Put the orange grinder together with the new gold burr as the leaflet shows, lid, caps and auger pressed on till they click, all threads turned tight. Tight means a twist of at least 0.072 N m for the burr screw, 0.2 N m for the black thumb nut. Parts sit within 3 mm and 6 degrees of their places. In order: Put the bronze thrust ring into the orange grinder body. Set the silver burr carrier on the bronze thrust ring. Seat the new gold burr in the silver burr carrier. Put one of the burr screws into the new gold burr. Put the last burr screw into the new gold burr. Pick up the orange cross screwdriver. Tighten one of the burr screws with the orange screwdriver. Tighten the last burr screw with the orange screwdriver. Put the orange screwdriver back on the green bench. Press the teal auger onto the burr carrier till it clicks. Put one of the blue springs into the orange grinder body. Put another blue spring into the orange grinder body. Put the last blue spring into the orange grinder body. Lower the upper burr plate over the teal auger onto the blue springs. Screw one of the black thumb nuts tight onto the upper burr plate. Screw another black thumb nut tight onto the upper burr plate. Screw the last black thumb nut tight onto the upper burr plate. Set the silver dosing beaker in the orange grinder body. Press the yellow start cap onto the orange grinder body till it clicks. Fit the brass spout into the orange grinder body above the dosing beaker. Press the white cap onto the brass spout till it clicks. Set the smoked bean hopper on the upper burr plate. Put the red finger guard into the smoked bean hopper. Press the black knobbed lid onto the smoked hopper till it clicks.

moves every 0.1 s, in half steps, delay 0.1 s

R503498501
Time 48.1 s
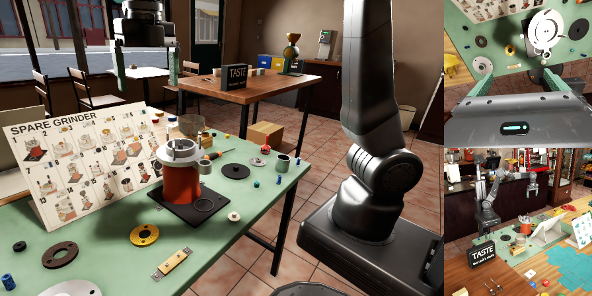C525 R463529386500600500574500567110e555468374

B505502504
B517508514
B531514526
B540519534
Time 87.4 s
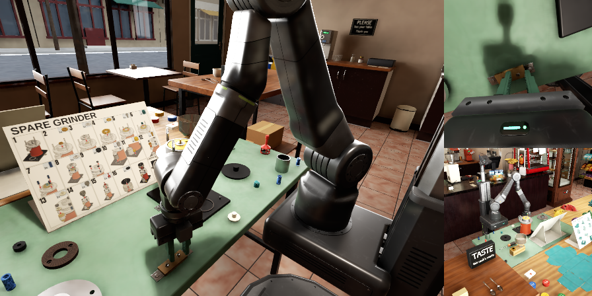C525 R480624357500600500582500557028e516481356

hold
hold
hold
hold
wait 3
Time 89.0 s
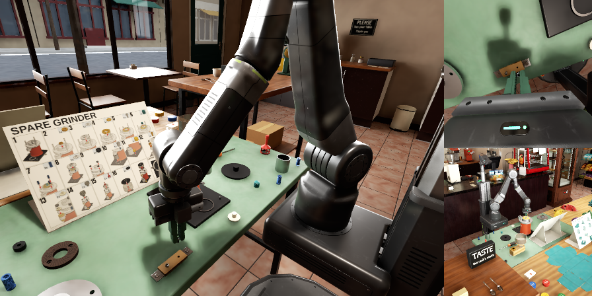C525 R480610359500600500586500551007e526473361

R489404562500544500500
R486406571500550500500
R486408576500552500500
R485412580502554499500
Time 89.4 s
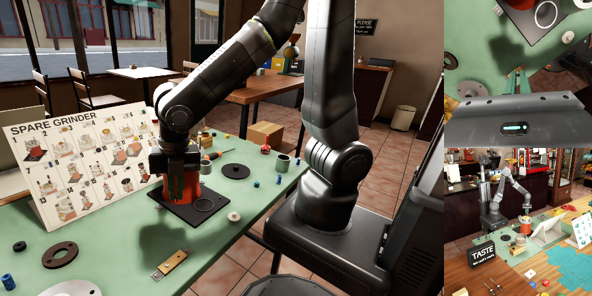C525 R477589373500600499598500518007e540464373

R485418585502556499500
R482422590502556499500
R482426594502556499500
R482436599502554499500
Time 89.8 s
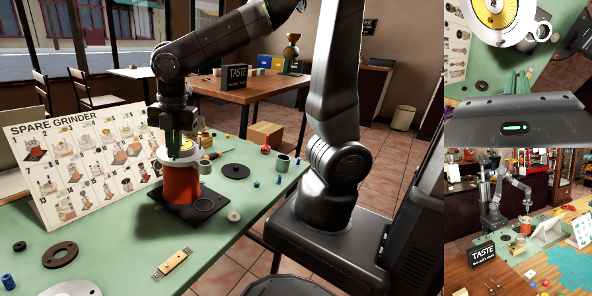C525 R473571392500600499597500476007e549461381

R480452606502550499500
R481486597502544499500
R486532576502536499500
R492556546503526501500
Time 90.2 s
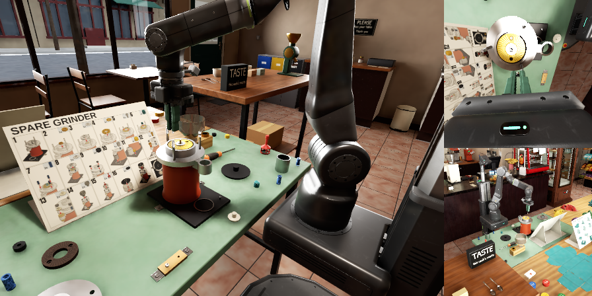C525 R469564413500600500582499443007e548461387

R496556518501514502500
R501538502
R502516499
hold
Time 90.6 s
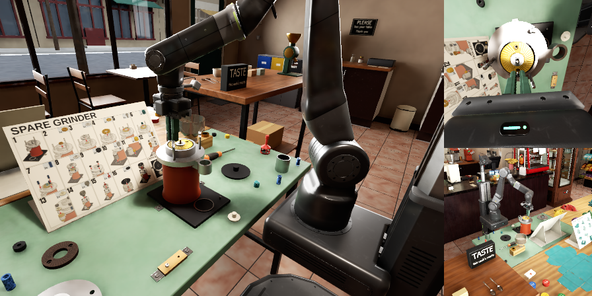C525 R468574417500600500577500436007e541464390

hold
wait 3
R502504499
R502510499
R502512499
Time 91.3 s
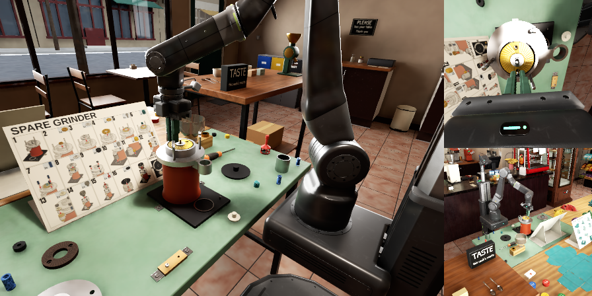C525 R468575417500600500577500436007e540464390

R504512499
R502512499
R502510499
R502508499
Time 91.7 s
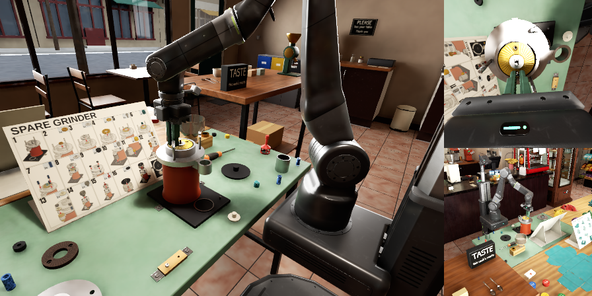C525 R468578417500600500577500436007e539465390

R502506499
hold
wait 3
R500498500
hold
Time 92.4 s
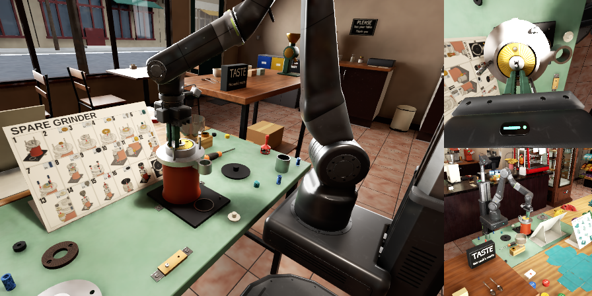C525 R469579417500600500577500436007e538465390

hold
R501498497500500500522
hold
hold
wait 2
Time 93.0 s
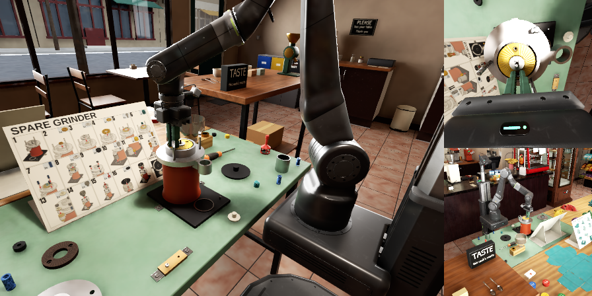C525 R469579417500600500577500436011e538465390

hold
R503494501
R503474501
R501450497
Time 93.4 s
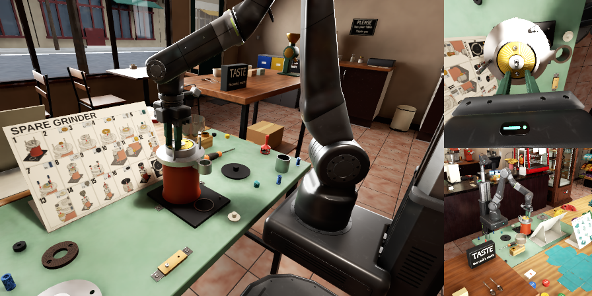C525 R469579417500600500577500436029e538465390

R503430484
R505428462
R509462426
R513508397
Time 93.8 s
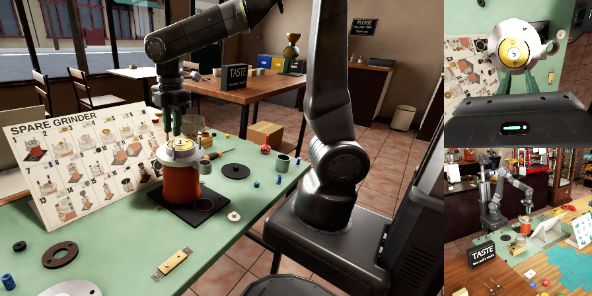C525 R469565413500600500577500436029e546462388

R513536386
R512546389
R511554391
R512562395
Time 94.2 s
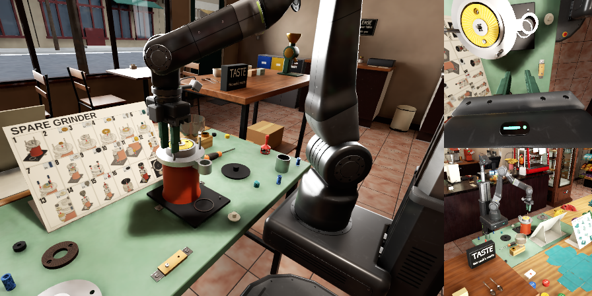C525 R471571389500600501577500436029e548461381

R511568400
R509574405
R509582411
R508588420
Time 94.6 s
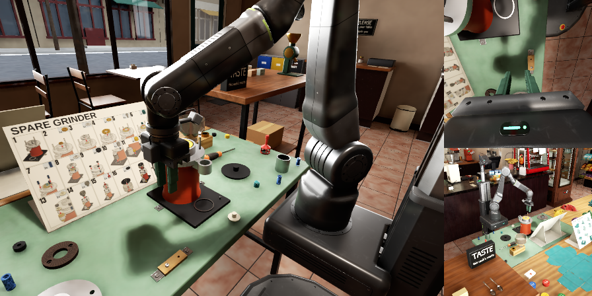C525 R473586367500600501577500436029e541464372

R507596433
R507598450
R504582471
R502558489
